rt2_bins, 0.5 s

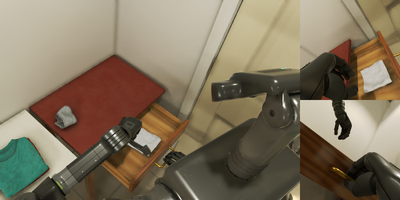R 253 -132 693, 89 29 -34, 32 12 94, 0, tips 15 43 123, 21 54 124, 4 53 125, -12 57 120, -27 55 109. L 358 -2 861, 12 -17 -98, -54 81 -21, 20, tips 15 -29 124, 21 -64 125, 4 -64 125, -13 -64 121, -28 -67 109. Base. Camera -42 326 1699, 48 -44 -76, -54 -83 14

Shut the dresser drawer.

0 160 139 128 128 128 128 254 128 128 128 128 128 128 128 128 128 128 128 128 129 128 128 128 128 128 128 128 128 201 128 128 128 128 128 128 128 128 128 128 128 128 128 128 128 128 128 128
